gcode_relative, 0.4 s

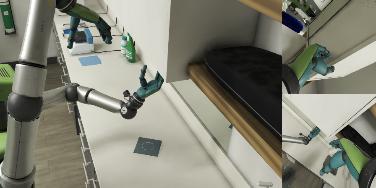R 360 -153 1666, 0 0 -100, 100 0 0, 96, tips 15 -12 123, 21 106 124, 4 106 125, -13 107 122, -28 104 102. L 665 -20 1445, 0 0 100, -99 17 0, 38, tips 15 -21 124, 21 -73 125, 4 -74 125, -12 -74 122, -27 -76 109. Camera 70 -1073 2072, 39 75 -53, 89 -46 1

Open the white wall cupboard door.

T2 G91 G1 X2.9 Y-1.3 Z9.4 A0.0 B0.0 C0.0 S37.7
